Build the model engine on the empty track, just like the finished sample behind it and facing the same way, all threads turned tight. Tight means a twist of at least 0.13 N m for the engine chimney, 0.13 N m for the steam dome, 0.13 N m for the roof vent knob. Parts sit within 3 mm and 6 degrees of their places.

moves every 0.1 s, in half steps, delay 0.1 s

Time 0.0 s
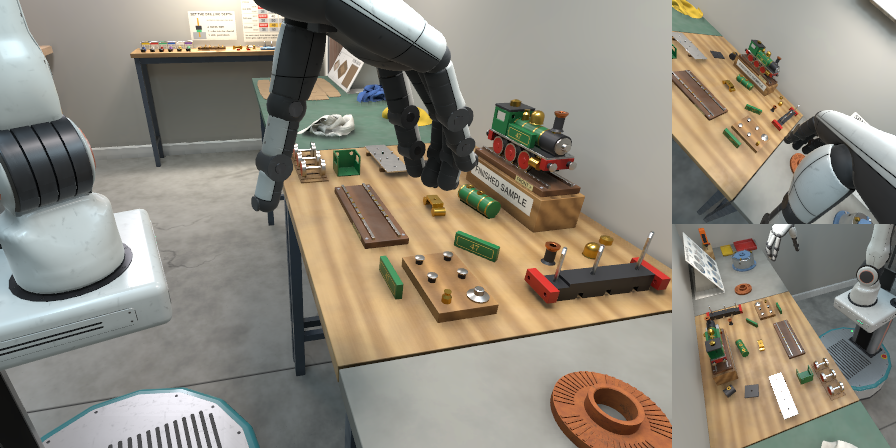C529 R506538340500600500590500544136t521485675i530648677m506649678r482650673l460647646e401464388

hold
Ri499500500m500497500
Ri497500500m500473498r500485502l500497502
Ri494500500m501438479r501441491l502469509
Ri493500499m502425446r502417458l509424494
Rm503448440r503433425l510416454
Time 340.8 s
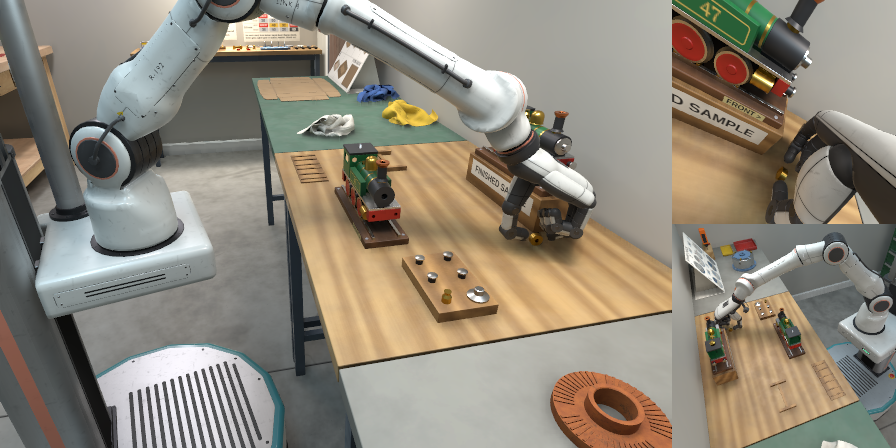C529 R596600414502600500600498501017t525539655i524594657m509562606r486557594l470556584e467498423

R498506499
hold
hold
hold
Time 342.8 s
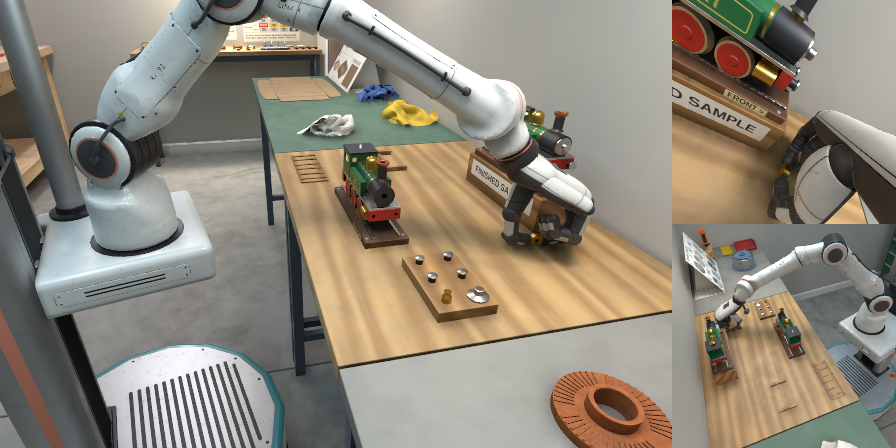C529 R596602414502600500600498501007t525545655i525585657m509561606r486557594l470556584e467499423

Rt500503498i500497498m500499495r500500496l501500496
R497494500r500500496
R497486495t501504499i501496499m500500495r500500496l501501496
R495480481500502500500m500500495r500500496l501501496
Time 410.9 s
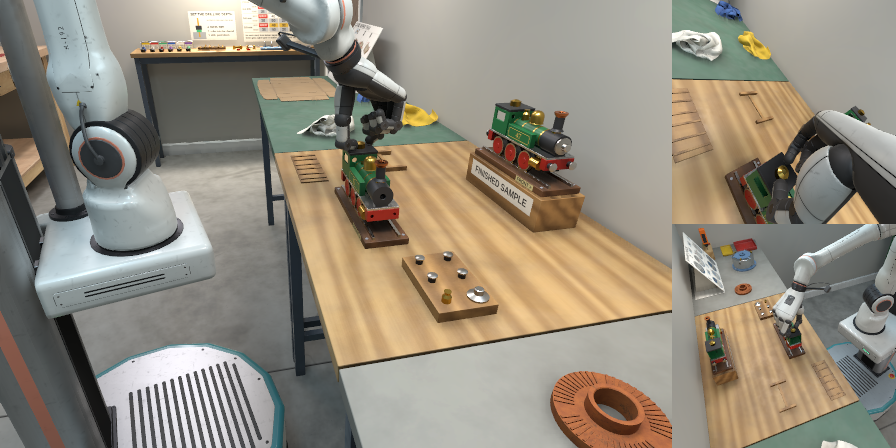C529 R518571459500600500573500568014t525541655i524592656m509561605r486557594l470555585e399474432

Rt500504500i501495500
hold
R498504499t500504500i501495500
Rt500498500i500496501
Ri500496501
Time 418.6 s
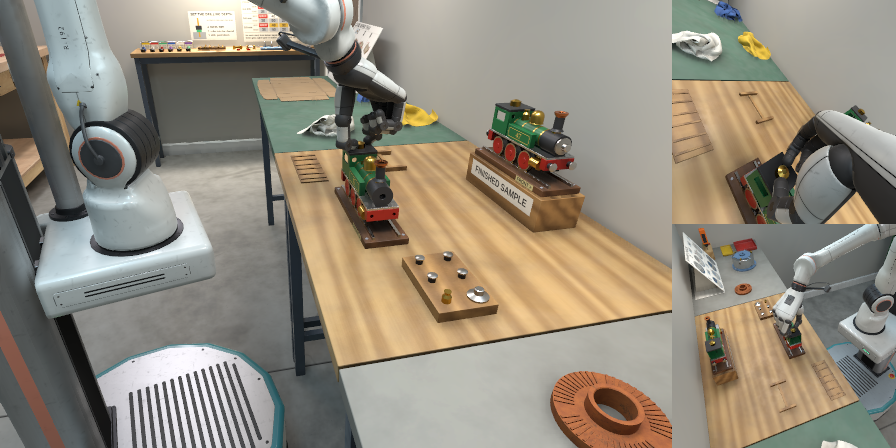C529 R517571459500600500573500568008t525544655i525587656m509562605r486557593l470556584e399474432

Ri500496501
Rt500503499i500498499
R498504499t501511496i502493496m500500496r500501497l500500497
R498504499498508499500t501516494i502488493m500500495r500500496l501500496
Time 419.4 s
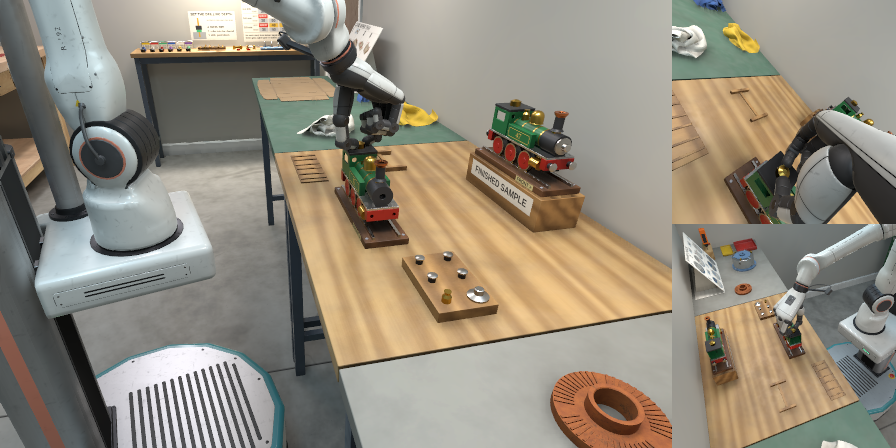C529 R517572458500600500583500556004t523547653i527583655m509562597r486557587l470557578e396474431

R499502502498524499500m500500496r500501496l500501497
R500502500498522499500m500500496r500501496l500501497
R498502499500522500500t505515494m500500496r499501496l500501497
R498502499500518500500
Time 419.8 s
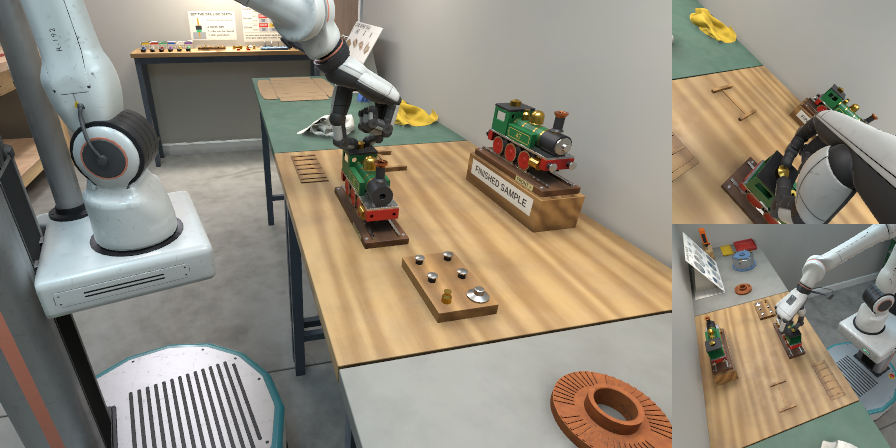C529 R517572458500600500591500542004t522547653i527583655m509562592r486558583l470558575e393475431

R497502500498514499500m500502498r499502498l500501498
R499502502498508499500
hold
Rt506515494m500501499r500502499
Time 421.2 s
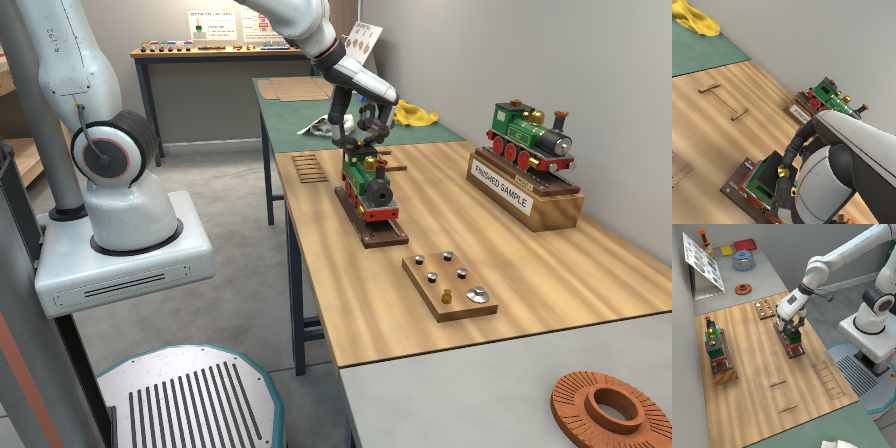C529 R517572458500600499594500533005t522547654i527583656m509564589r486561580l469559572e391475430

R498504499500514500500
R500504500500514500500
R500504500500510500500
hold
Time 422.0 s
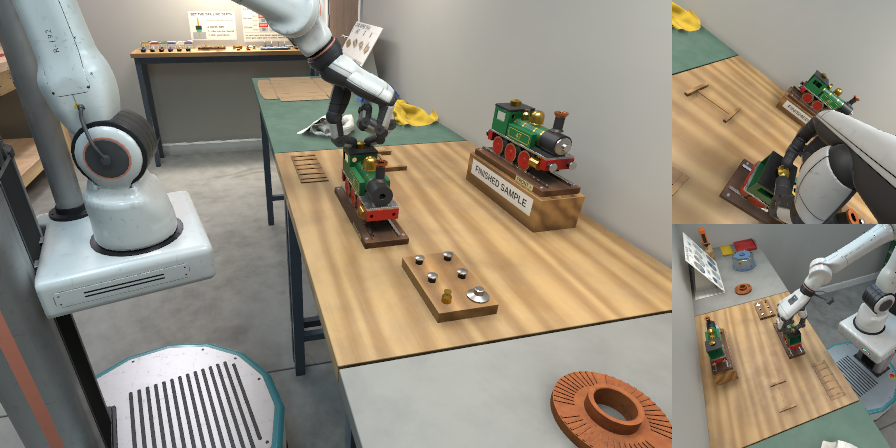C529 R517571458500600500597500523005t524547654i526583656m509564589r486561580l469559572e390475429

hold
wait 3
R498504499500506500500
R498504499500512500500
R498504499499516502500
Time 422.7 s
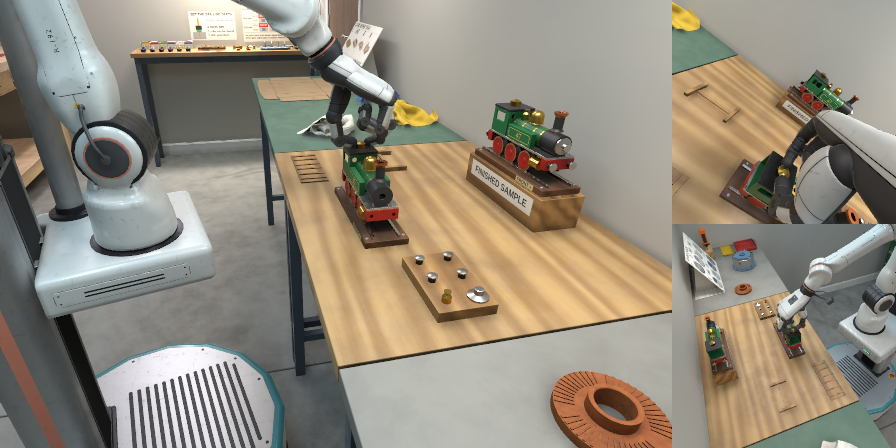C529 R517571458500600500598500522006t524547654i526583656m509564589r486561580l469559572e390475429

R497504497499518502500
R496504499500516500500
R497502497500514500500
hold
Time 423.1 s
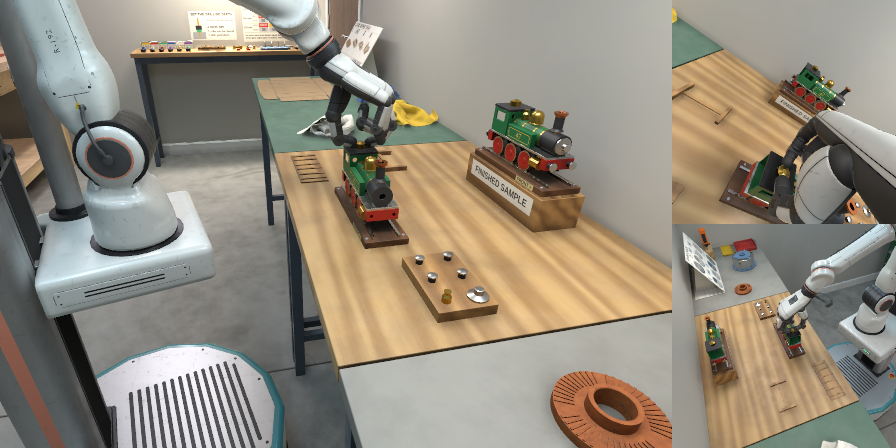C529 R517571458500600500599500510005t524547654i525583656m509564589r486561580l469559572e389475428

hold
hold
hold
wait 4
R498504499500506500500
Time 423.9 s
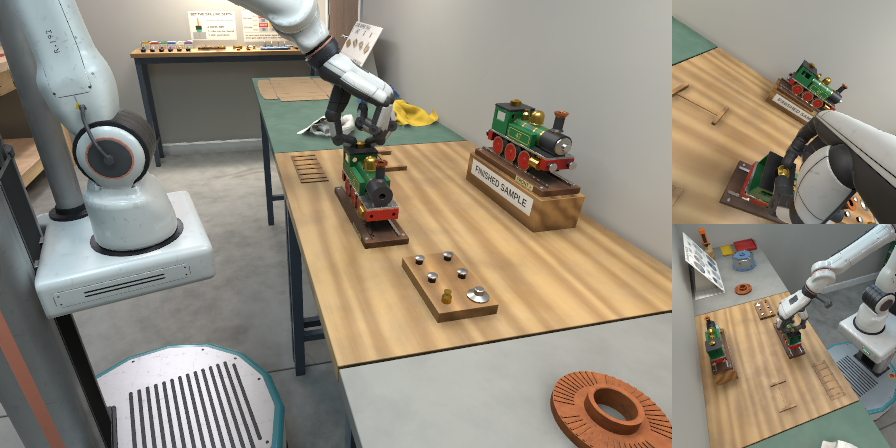C529 R517571458500600500600500507005t525547654i525583656m509564589r486561580l469559572e389475428

R498504499498512499500
R498504499498516499500
R498504499500518500500
R497504500500516500500
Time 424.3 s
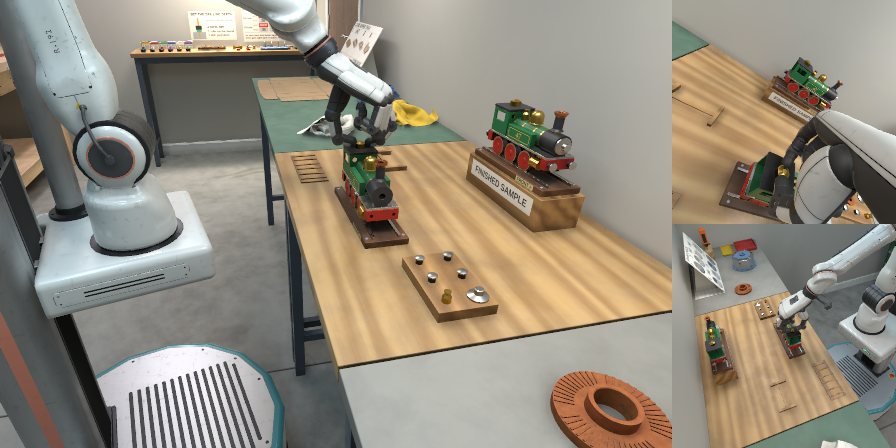C529 R517571458500600500600500499005t525547654i526583656m509564589r486561580l469559572e389475427

R499504502500514500500
hold
hold
hold
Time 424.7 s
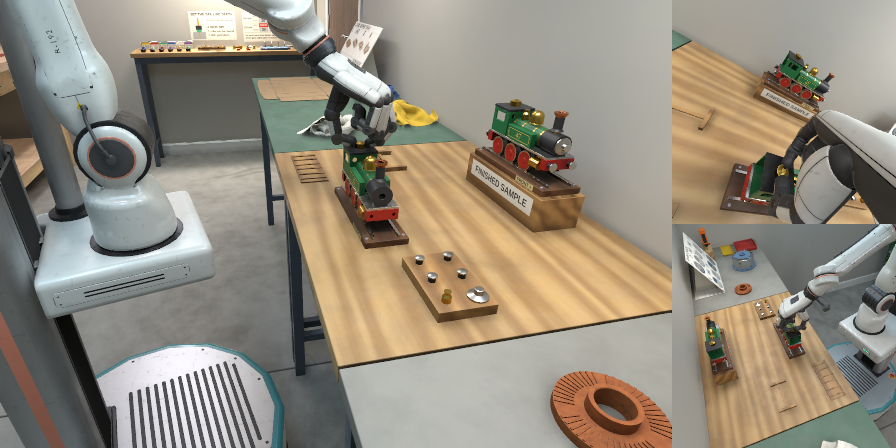C529 R517571458500600501600500491005t525547654i526583656m509564589r486561580l469559572e390475427

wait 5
Rt503508497i501492496
Rt500501500i500499500
Rt500499500i500501500
Rt501498500i500501500
Rt501498500i500502500
R498504499t501498500i500502500
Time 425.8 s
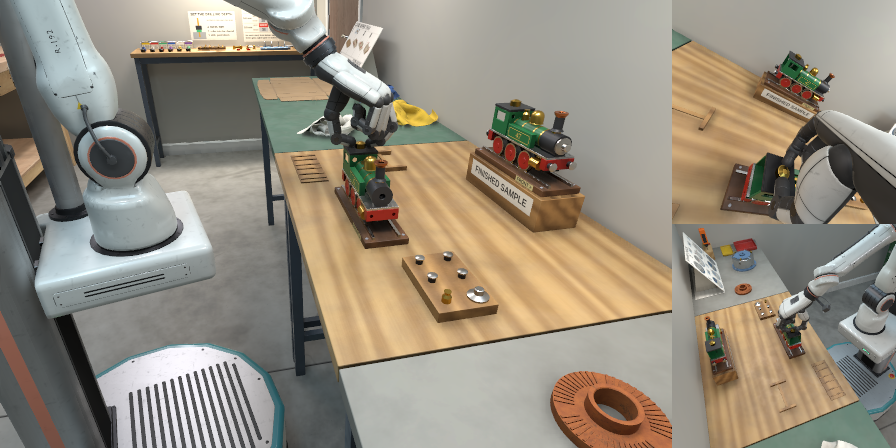C529 R517571458500600500600500491009t524544654i525585656m509564589r486561580l469559572e390475427

Rt500493500i499510500m500498505r500499502l501498503
Ri498511501m500499508r500499505l501496504
Rt499495501i498511501m500499508r500498505l501498507
Ri499507502m500500509r500498509l500499505
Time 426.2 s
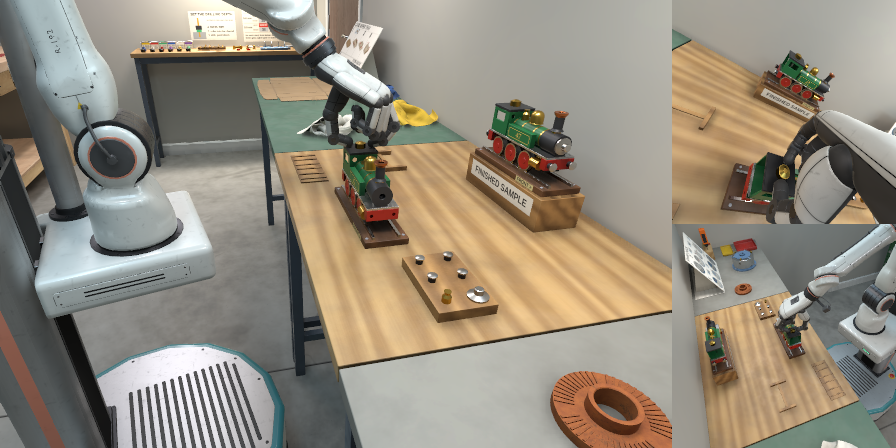C529 R517572458500600500600500491017t524539654i525592655m509563594r486560582l470557575e390475427

R500494497i499505502m500499507
R500476497i499503502m500499506r500499507l500500502
R500458497502494501500t501502500i500498501r500499504l501500505
R498448499500482500500t501505499i501497499m500500501r500500501l501500503
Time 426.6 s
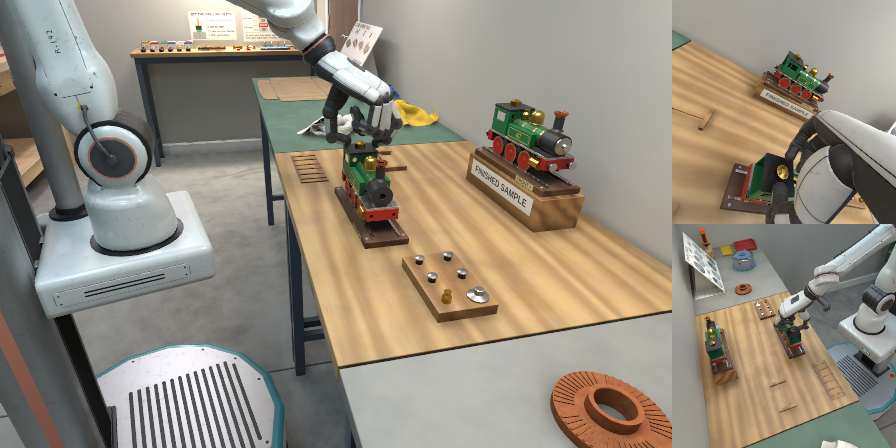C529 R517568458500600500600500492022t524537655i523599657m509562604r486557593l469556581e388476426

R497454500500478500500t500502500i500498499m500500501r500500501l501500503
R500464500500482500500t500501500i500497499m499500500r499500500l500500501
R500476500502488501500t500504498i501494498m500500497r500500497l500500498
Rt501508497i502490497m500499495r500500496l501500496
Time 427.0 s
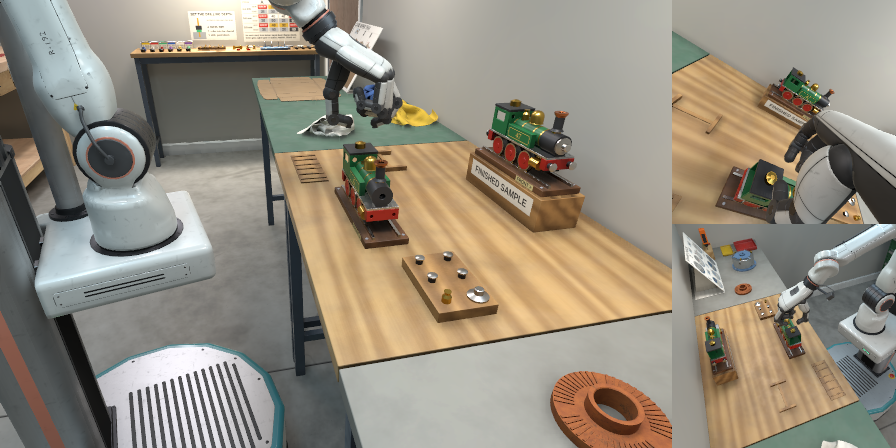C529 R516560458500600500600500504017t524540655i524596656m509562605r486557594l470555585e385476427

Rt500498500i500500501m500500501r500500501l501500501
Rt500495502i499504502
hold
hold
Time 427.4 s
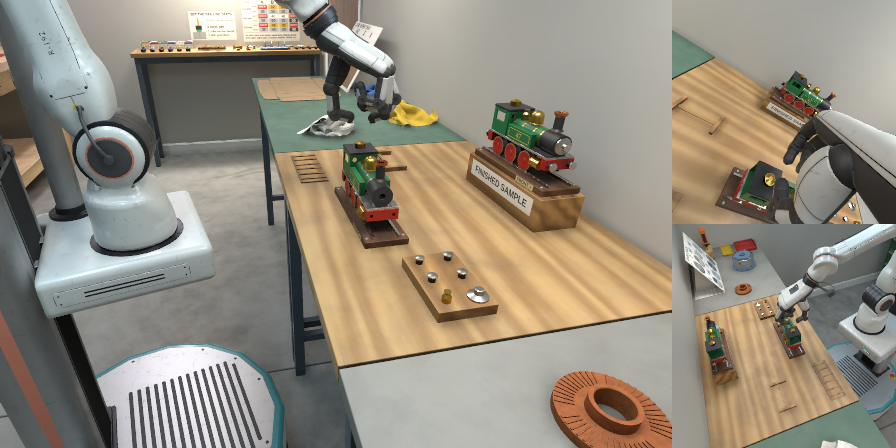C529 R516559458500600501600500507015t524540654i524593656m509561605r486557594l470555584e385476427

hold
R501500498m500500501
hold
hold
R500500500
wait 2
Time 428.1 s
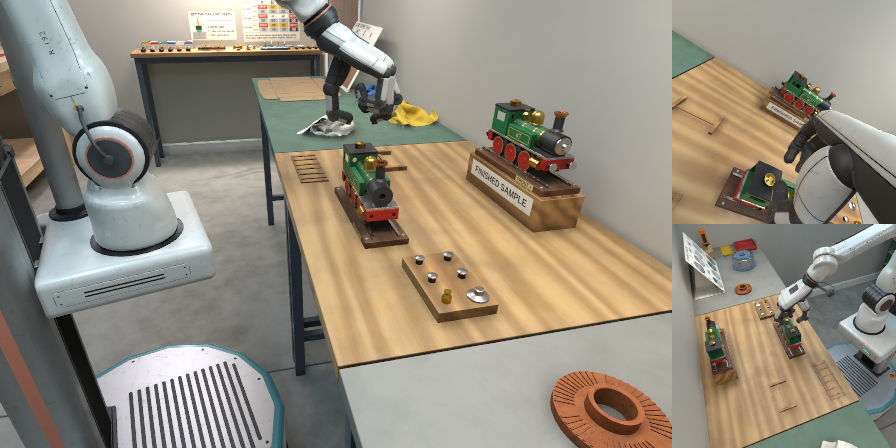C529 R517559458500600501600500507017t524539655i524594656m509561606r486557594l470556585e386476427

Rt500497504i500504505m500500504
Rt500484516i499520518m499503524
Rt500464522i502538521m497529556
Rt501457515i505543512m500575563
Rt499467503i507526502m501572540
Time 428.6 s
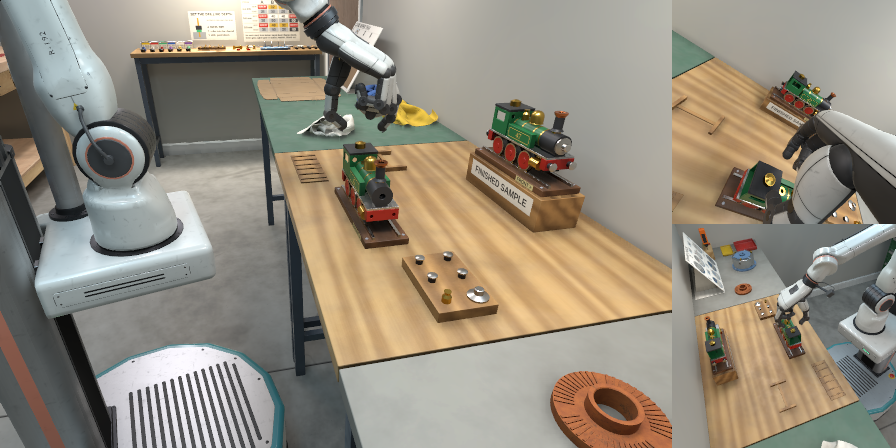C529 R517559458500600501600500507051t525520672i524618676m507567638r486557594l470556585e385476427

Rt497483498i507508499m503546511
Rt497492498i505505498m501522500
Rt498496499i503505499
Ri501503500m500507500
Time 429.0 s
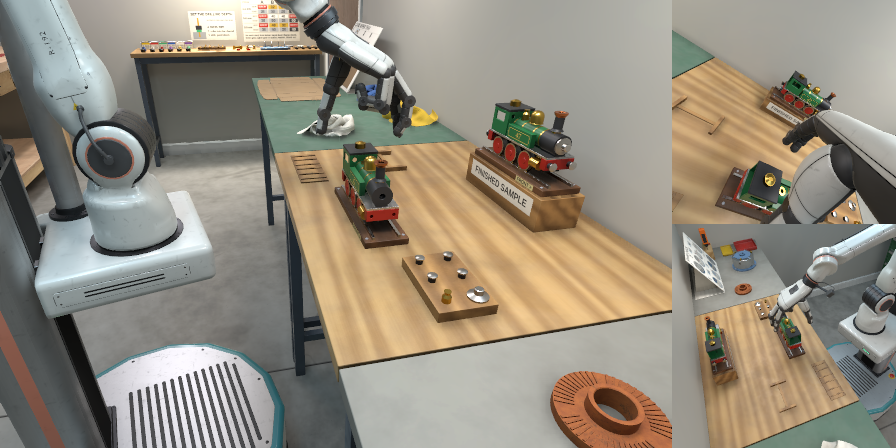C529 R517559458500600501600500507136t522486675i533646677m509645678r486557594l470556585e385476427

Ri500501500
hold
hold
R498500499500494500500t500508502i500495501m500497500
R498500499500486500500t500514502i500489501m500491500
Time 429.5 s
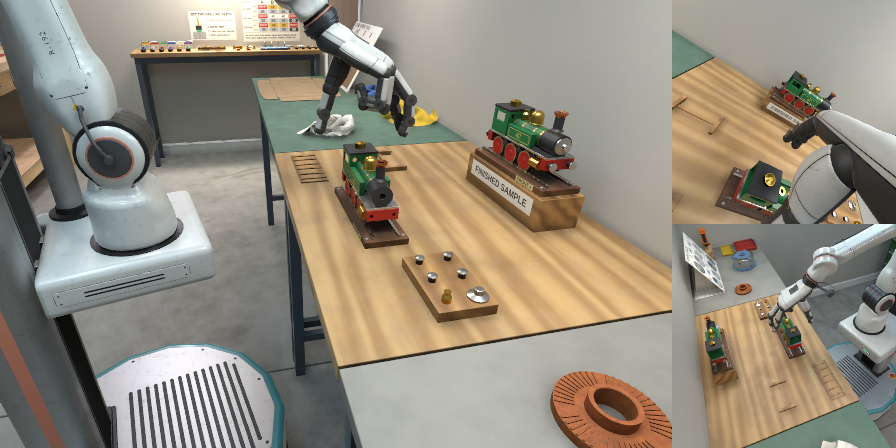C529 R517559458500600501600500507136t521485675i533649677m509649678r486557594l470556585e385476427

R500500500498482499500t500516501i500487500m500488500
R500500500500480500500t500511500i500489500m500488500
R499500502500478500500t500510499i500488500m500488500
R499500502500478500500t500512500i500487500m500488500
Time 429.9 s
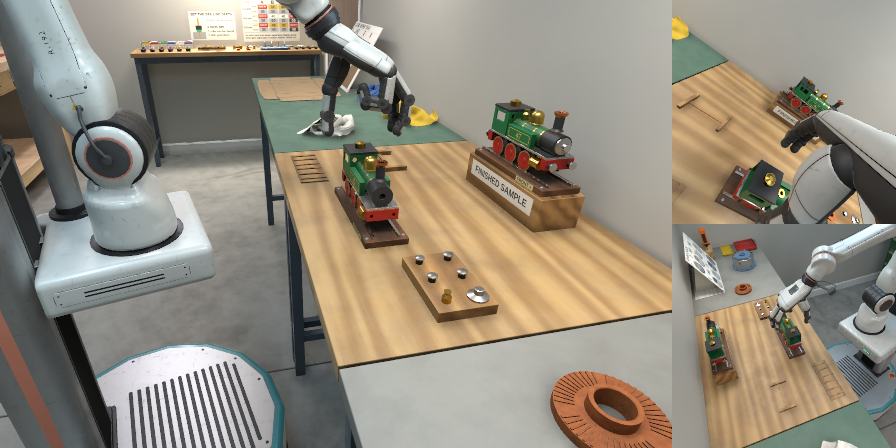C529 R517559458500600500598500519112t521502677i533634678m509636678r486557594l470556585e386476428

R500500500500480500500t500513500i500488500m500488500
R500500500501480498500t500512500i500488500m500488500
R500500500501478498500t500510500i500488500m500488500
R498500499502478501500t500509500i500488500m500488500
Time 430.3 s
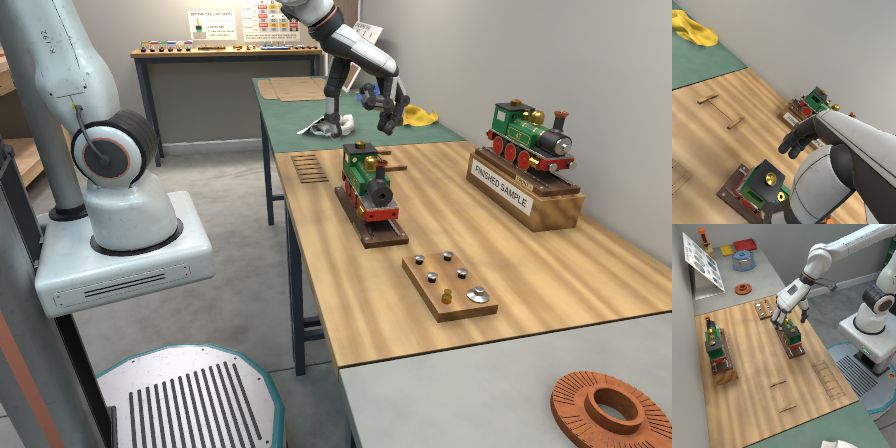C529 R516559458501600500594500535080t521517677i533617678m509621678r486557594l470556585e387476429

R500500500502480501500t500509500i500488500m500488500
R499500502500480500500t500509500i500488500m500488500
R497500500500480500500t500509500i500488500m500488500
R500502500500480500500t500509500i500494500m500488500
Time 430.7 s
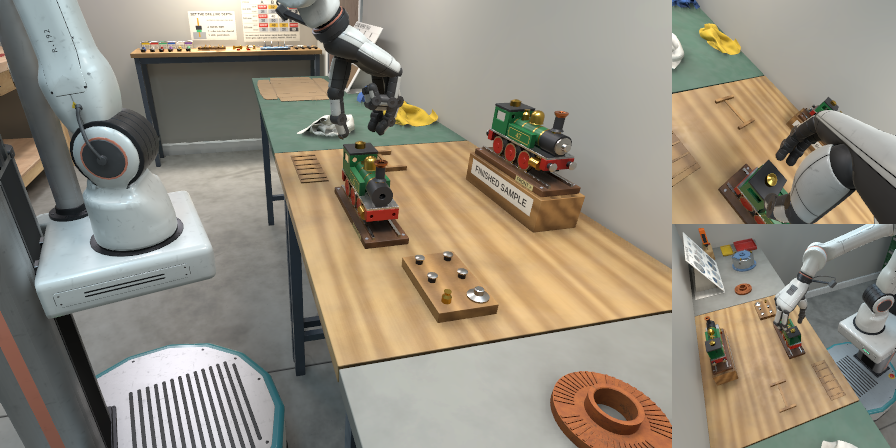C529 R516559459501600499585500552049t521530677i533599678m508602678r486557594l470556585e390475431

R500512500500484500500t500510500i500495500m500495500
R500520500500490500500t500503500i500496500m500495500
R498514499t500504500
R498504499502498501500t500502499r500500499
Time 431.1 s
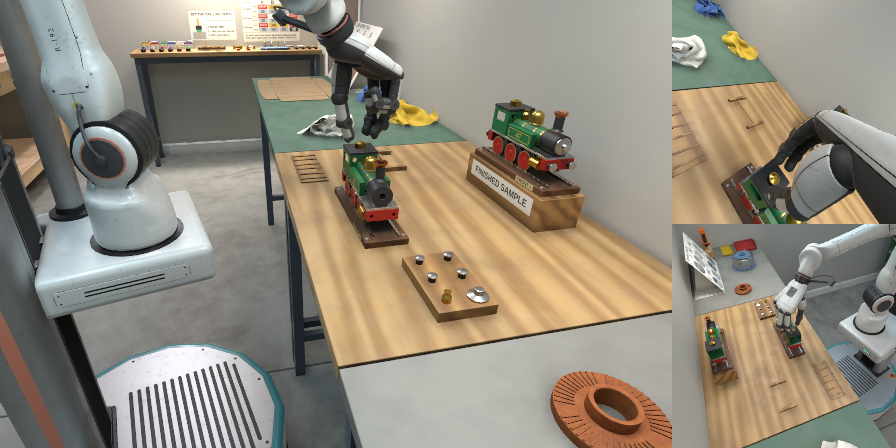C529 R516562459501600499580500561033t521539677i533592678m508594678r486557594l470556585e392475431

Rt501510498i500496499m500496499r500500497l500500497
R500500500500500500500t500501500i500499500m500499500r500500499l500500499
Rt500504499i500498499m500498499r500500499l500500499
Rt499497501i500502500m501501500r500500502l500500502
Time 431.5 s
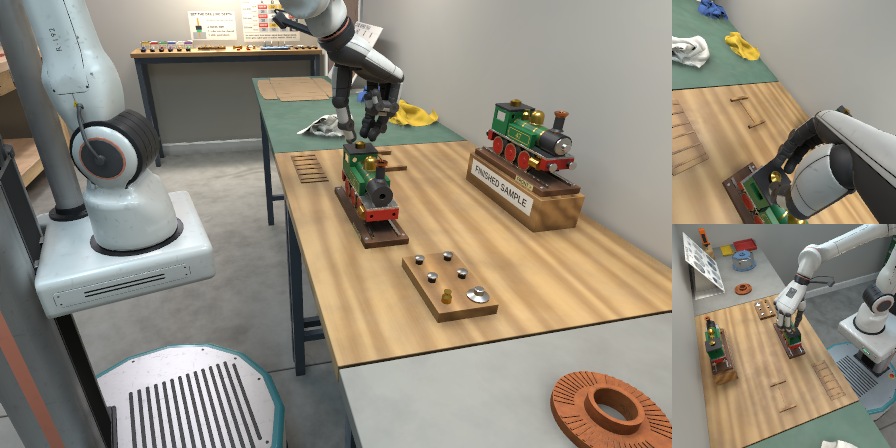C529 R516563459500600500579500561023t522545676i533589678m508590677r486557592l470556583e393475431

R500506500
R500512500m500502501
R500514500
R498512499
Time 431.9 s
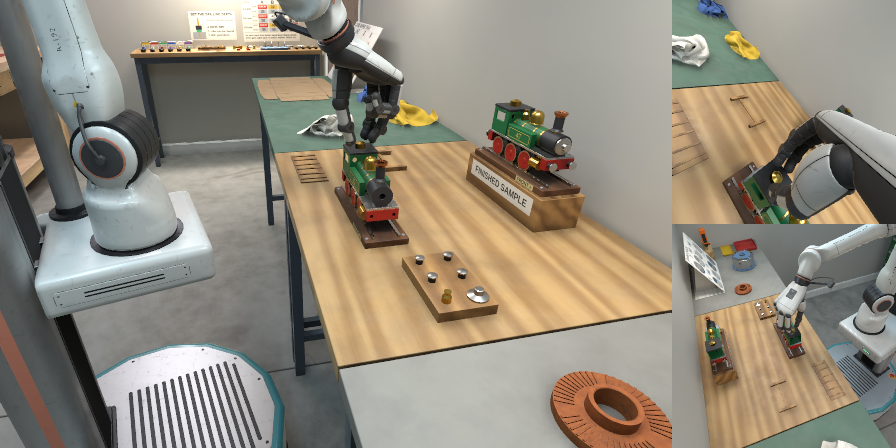C529 R516564459500600499579500561027t521542676i533590678m509591678r486557594l469556585e393475431

R498508499
hold
hold
Rt500505500i500497500m500495500
hold
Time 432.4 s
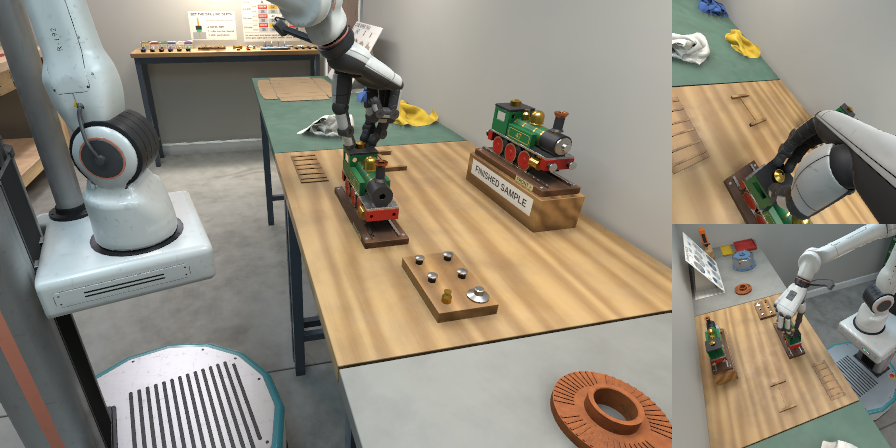C529 R516566459500600500579500561027t521542676i533590678m509591678r486557594l469556585e394475431

Rt500505500i500496500m500495500
Rt500505500i500496501m500495500
Rt500505500m500495500
Rt500505500i500495500m500499500
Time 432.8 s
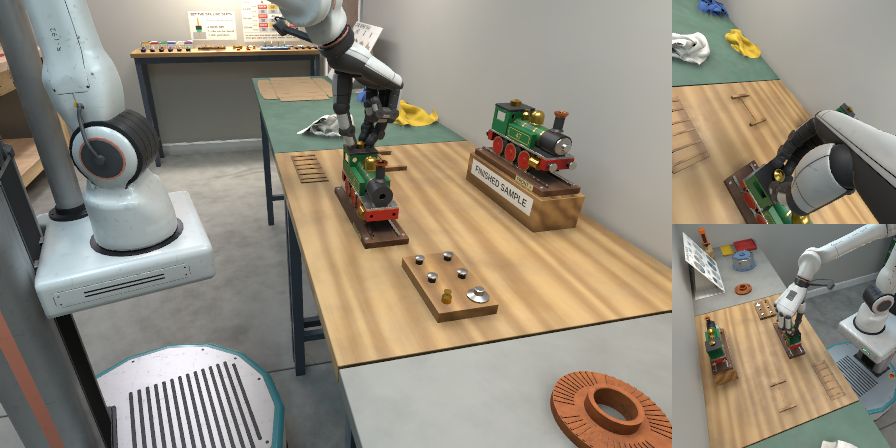C529 R516565459500600499579500561017t521547677i533586678m509585678r486557594l469556585e394475431

R500502500t500500499i500493499
Rt500506498i500496499m500496498
Rt501516495i499493497m500490496r500500496l501500497
Rt502526492i498490496m499487495l501501496
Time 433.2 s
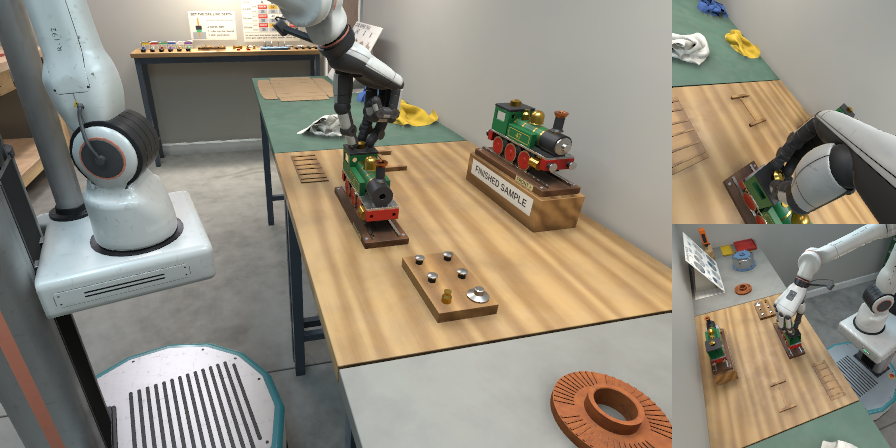C529 R516565459500600500579500561012t521549677i534582678m509583678r486557594l469556585e394475431

R498500499500506500500t503528490i497488495m499487494r500500496
R500500500500514500500r500500496l501501496
R500502500500520500500t503524491r500500496
R499508502500522500500t502516494i499493498m500490495r500501496l501501497
